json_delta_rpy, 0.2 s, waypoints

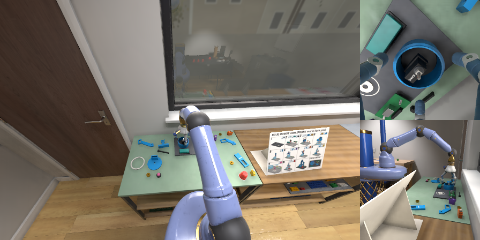R 637 69 879, 0 2 -100, 99 17 0, 105, tips 0 -60 147, 53 30 147, -52 30 146. Base. Camera 24 145 1624, 75 -6 -66, -8 -100 0

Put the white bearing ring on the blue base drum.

{"arm": {"position": {"x": -0.4, "y": -0.2, "z": 3.5}, "rotation": {"roll": 0.0, "pitch": 0.2, "yaw": 0.0}, "grip": 0.75, "thumb": {"thumb_x": 0.0, "thumb_y": -0.6, "thumb_z": 0.0}, "index": {"index_x": 0.4, "index_y": 0.0, "index_z": 0.0}, "middle": {"middle_x": -0.2, "middle_y": 0.2, "middle_z": 0.0}}, "base": {"forward": 0.0, "left": 0.1, "turn_left": 0.0}}
